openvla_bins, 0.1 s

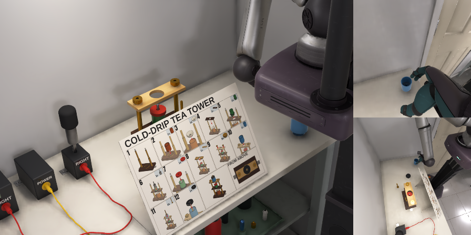R 321 -70 1742, 6 39 92, 100 0 -7, 76, tips 15 1 124, 24 92 125, 6 92 125, -10 40 66, -22 39 59. Base. Camera 1170, -5 -81 -59

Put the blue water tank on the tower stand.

140 136 135 135 129 128 203 128 128 128 128 128 128 128 128 128 128 128 128 128 128 128 128 128 128
